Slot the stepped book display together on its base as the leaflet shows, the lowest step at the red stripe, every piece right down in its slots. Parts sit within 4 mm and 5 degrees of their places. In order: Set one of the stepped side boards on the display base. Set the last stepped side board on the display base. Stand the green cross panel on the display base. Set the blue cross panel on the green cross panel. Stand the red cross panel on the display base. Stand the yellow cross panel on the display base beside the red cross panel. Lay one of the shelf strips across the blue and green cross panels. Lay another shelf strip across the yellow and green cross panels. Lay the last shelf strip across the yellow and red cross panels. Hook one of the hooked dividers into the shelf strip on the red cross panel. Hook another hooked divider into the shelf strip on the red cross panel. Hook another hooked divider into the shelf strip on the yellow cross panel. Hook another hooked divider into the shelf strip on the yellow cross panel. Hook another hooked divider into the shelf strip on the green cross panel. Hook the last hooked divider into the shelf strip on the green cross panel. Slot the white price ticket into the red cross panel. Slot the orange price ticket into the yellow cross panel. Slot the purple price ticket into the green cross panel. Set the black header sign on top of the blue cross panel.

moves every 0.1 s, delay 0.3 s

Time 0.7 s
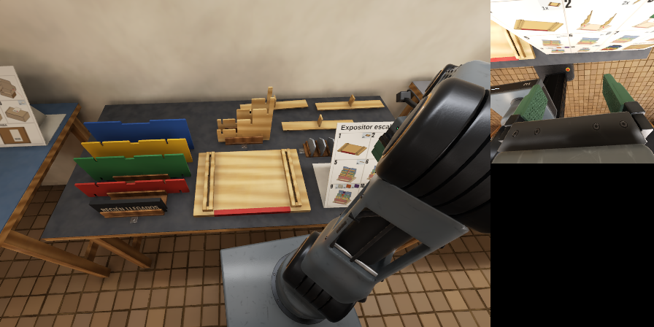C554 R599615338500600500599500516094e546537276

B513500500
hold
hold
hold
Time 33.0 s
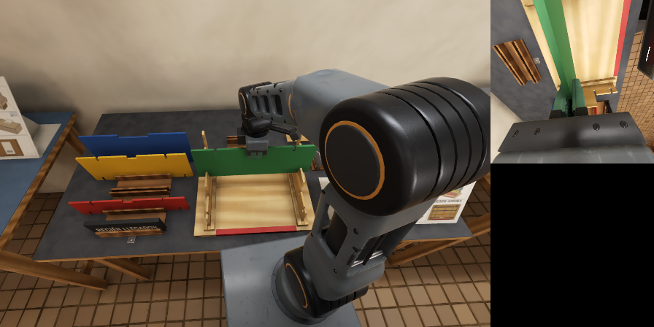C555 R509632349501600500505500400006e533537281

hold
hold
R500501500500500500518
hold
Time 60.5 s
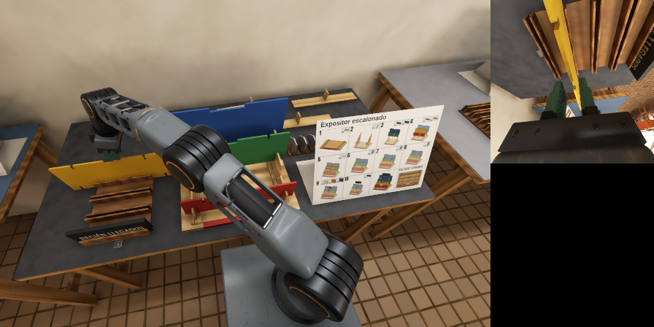C555 R398642358471595494519500402024e480583311

hold
R500508501
R501517501
R501523500
R500523500
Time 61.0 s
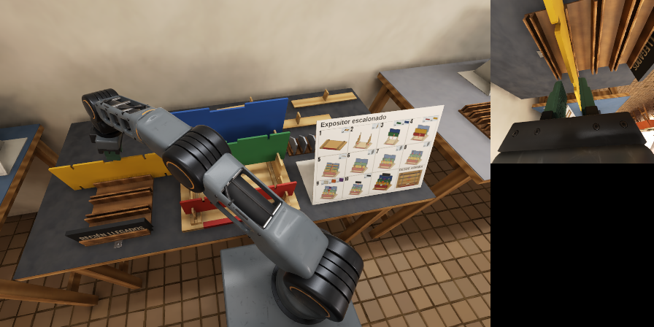C554 R398643359470595495519500402024e480583311

R500518500
R500511500
R500505500
R500502500
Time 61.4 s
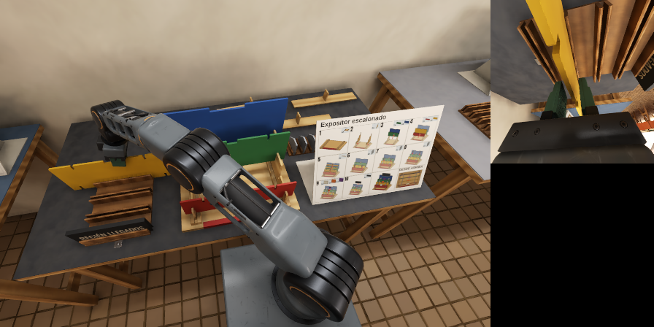C555 R398652359471595494518500402024e479586312

hold
R500499500500500500476
hold
hold
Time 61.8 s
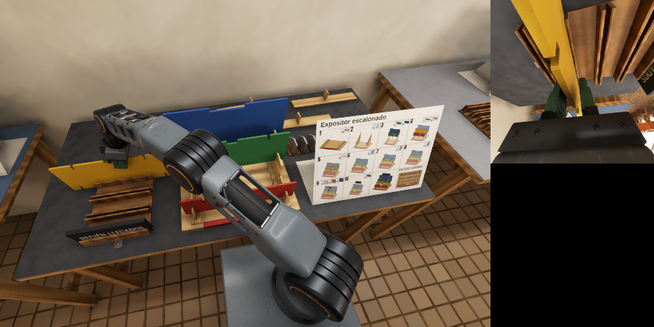C554 R398654359470595494519500402024e479586312

hold
hold
hold
hold
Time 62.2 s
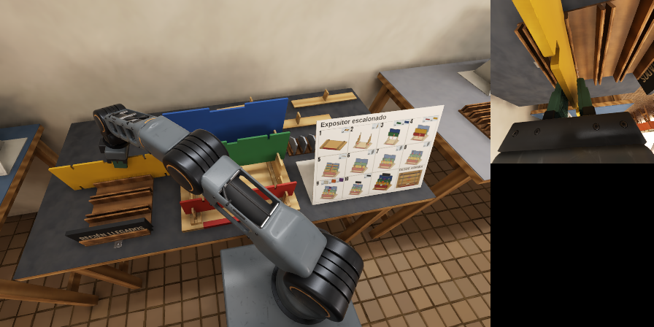C554 R398654359471595494519500402010e479586312

hold
R500499500
R500490500
R501478500
R501463500
R501453500
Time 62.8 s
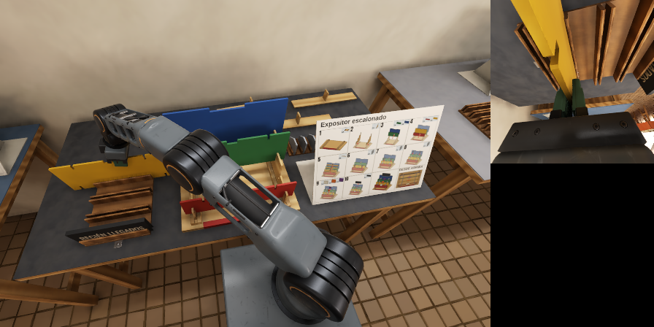C555 R398653359471595494519500402006e479586312

R503447499
R505445497
R508445496
R512447494
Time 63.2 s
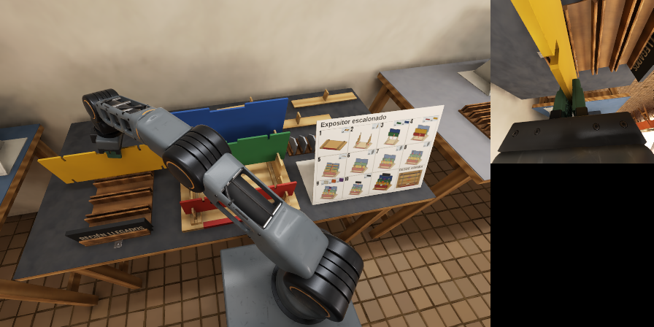C555 R398639359471595495518500402006e480582311

R518449492
R524452489
R531458486
R538466484
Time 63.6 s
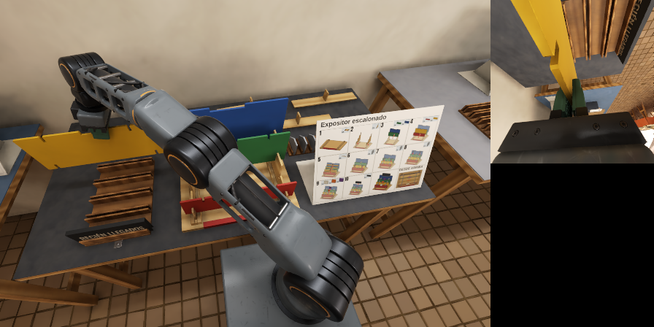C555 R403612356471595495518500402006e486571307

R544476483
R549485484499500500500
R552494485
R553501486
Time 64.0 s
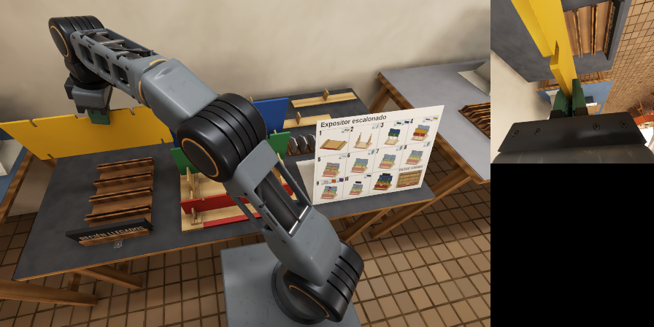C554 R417595350470595495518500402006e501552298

R553506489
R554509491
R554509494
R555509496
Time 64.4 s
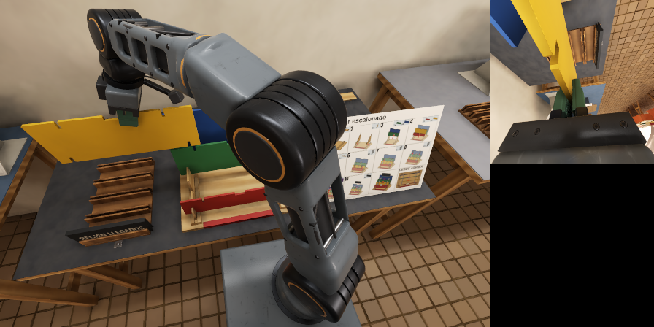C555 R437593344470595494518500402006e514543290

R554510499
R554511500
R554512503
R553515505
